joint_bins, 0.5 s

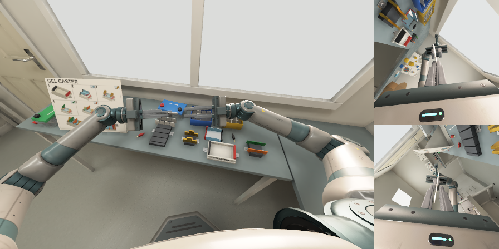R joints 44 54 -54 115 -35 34 -123, 533 -72 231, 10 100 0, -70 7 -71, 18. L joints 46 41 -50 109 135 -45 67, 528 3 241, -10 -100 -1, 70 -7 71, 1. Torso joints 656. Camera 133 -12 600, 66 -10 -74, -15 -99 0

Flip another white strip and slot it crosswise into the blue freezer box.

129 126 126 128 126 126 130 36 127 128 129 128 129 128 127 0 128
